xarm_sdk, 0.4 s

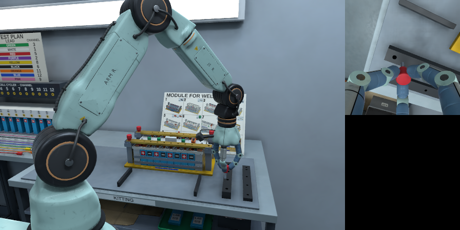R 333 -336 111, 0 0 -100, 99 -14 0, 15, tips 0 -13 146, 13 8 146, -15 9 146. Base. Camera -453 -362 526, 93 24 -28, 25 -97 -3
arm.set_servo_cartesian([333.4, -335.8, 110.7, -179.9, -0.2, 82.0])
arm.set_gripper_position(87)
arm.move_thumb(0.0, -13.1, 145.8)
arm.move_index(13.1, 8.1, 145.8)
arm.move_middle(-15.0, 9.0, 145.6)
base.move(0.0, 0.0, 0.0)

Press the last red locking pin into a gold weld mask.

arm.set_servo_cartesian([403.7, -298.8, 172.5, -179.8, -0.3, 82.0])
arm.set_gripper_position(79)
arm.move_thumb(0.0, 11.3, 130.7)
arm.move_index(-15.8, -8.9, 123.6)
arm.move_middle(13.5, -7.9, 124.1)
base.move(0.0, 0.1, 0.0)
